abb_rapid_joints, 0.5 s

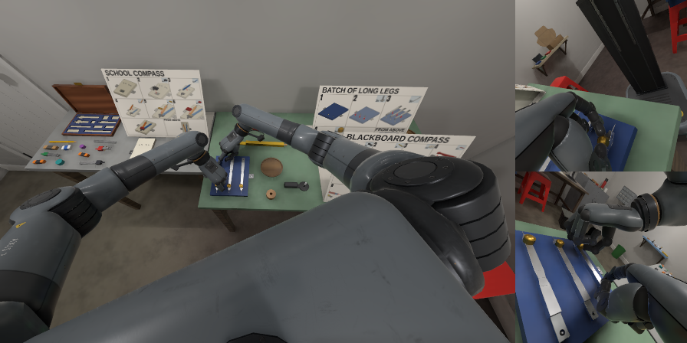R joints 39 27 -41 62 91 -69 -82, 564 -87 21, -2 14 -99, -14 98 14, 0, tips 35 77 94, 29 109 120, 6 40 65, -13 38 59. L joints 57 26 -77 75 103 -75 -100, 452 8 25, 1 0 -100, 86 51 1, 2, tips 17 -32 107, 25 -57 109, 6 -45 63, -14 -43 57. Torso joints 740. Base. Head -24 61. Camera 109 -26 696, 44 -19 -88, -40 -92 0
T_ROB_R: MoveAbsJ [39.0,27.1,-41.1,62.4,91.3,-69.2,-81.9], vmax, fine, tool0;
T_ROB_R: g_MoveTo 0.0;
T_ROB_R: Set_thumb [35.0,77.2,94.1];
T_ROB_R: Set_index [29.5,109.1,120.0];
T_ROB_R: Set_middle [5.6,40.2,64.9];
T_ROB_R: Set_ring [-13.0,37.8,59.5];
T_ROB_L: MoveAbsJ [56.7,26.3,-76.8,74.8,103.0,-74.8,-99.6], vmax, fine, tool0;
T_ROB_L: g_MoveTo 2.3;
T_ROB_L: Set_thumb [16.8,-32.4,107.2];
T_ROB_L: Set_index [24.9,-57.2,109.5];
T_ROB_L: Set_middle [5.6,-45.2,63.5];
T_ROB_L: Set_ring [-13.5,-42.8,56.7];
Set_torso [739.6];
Set_base [0.0,0.0,0.0];
Set_head [-23.7,61.5];

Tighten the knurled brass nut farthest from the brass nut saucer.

T_ROB_R: MoveAbsJ [39.1,27.0,-41.3,62.0,91.1,-69.2,-81.9], vmax, fine, tool0;
T_ROB_R: Set_thumb [35.0,77.0,94.3];
T_ROB_R: Set_index [29.4,106.5,121.6];
T_ROB_R: Set_middle [5.6,39.6,65.0];
T_ROB_R: Set_ring [-12.8,37.8,59.4];
T_ROB_L: MoveAbsJ [62.6,14.4,-83.1,63.6,99.6,-91.4,-128.3], vmax, fine, tool0;
T_ROB_L: g_MoveTo 0.0;
T_ROB_L: Set_thumb [17.4,-38.8,105.0];
T_ROB_L: Set_index [23.9,-50.7,105.8];
T_ROB_L: Set_middle [5.6,-44.7,63.8];
T_ROB_L: Set_ring [-13.3,-42.0,57.2];
